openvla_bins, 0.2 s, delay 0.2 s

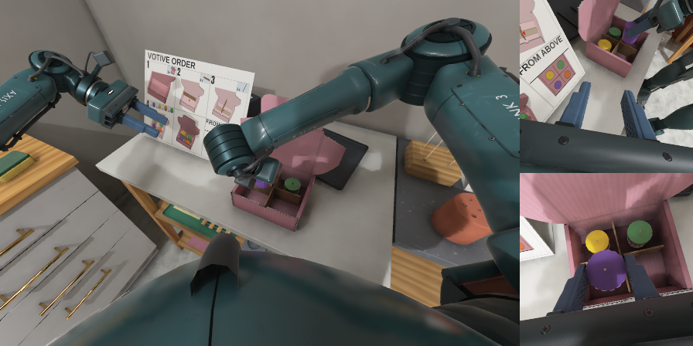R 7 -2 491, 25 15 96, 91 32 -28, 46. L -249 -116 487, 82 43 38, -9 75 -65, 40. Base. Head -9 49. Camera 504, 0 -65 -76

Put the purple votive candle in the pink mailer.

127 128 128 128 128 128 93 128 128 128 128 128 128 93 128 128 128 128 128
